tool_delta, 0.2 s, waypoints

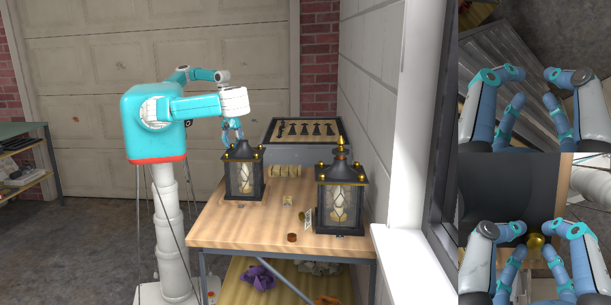R -11 436 1501, 0 100 0, -54 0 84, 28, tips 0 -21 123, 20 0 123, 0 20 123, -20 0 123. L -50 409 2018, 0 100 1, -100 0 6, 33, tips 0 23 123, 23 0 123, 0 -23 123, -23 0 123. Base. Camera 645, -2 30 95, 100 6 0

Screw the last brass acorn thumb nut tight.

R500499500500500447505t500498500i503500500m500503500r498500500 L500500500500500500501i501500500m500500500r500500500 B500500500
